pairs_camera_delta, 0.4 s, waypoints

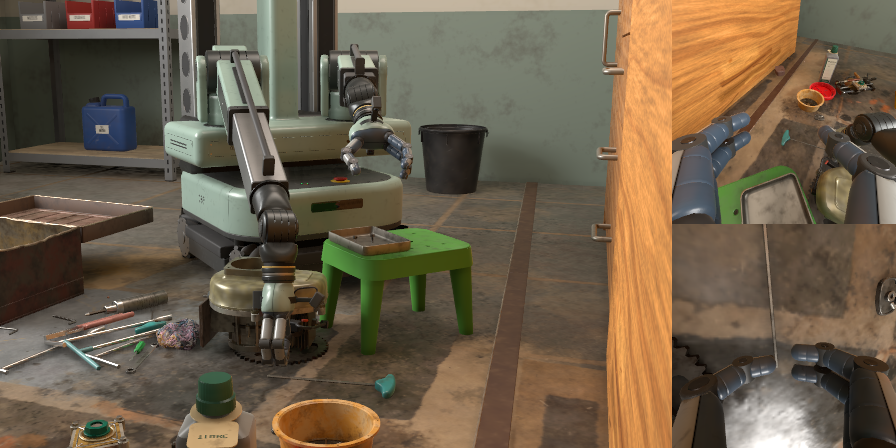R -101 251 1453, 1 100 -5, -16 -5 -99, 14, tips 0 -16 129, 12 15 130, -12 15 131. L 83 -105 1553, 11 65 -76, -99 3 -12, 75, tips 0 47 146, 12 -45 147, -12 -45 147. Camera 585, 0 -98 -21

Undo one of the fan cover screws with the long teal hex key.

R: position x=+0 y=+28 z=+9 rotation rx=-0.9 ry=-0.2 rz=-2.0 grip=-1 thumb thumb_x=+0 thumb_y=+0 thumb_z=+0 index index_x=+0 index_y=+0 index_z=+0 middle middle_x=+0 middle_y=+0 middle_z=+0 | L: grip=+1 thumb thumb_x=+0 thumb_y=+0 thumb_z=+0 index index_x=+0 index_y=+0 index_z=+0 middle middle_x=+0 middle_y=+0 middle_z=+0
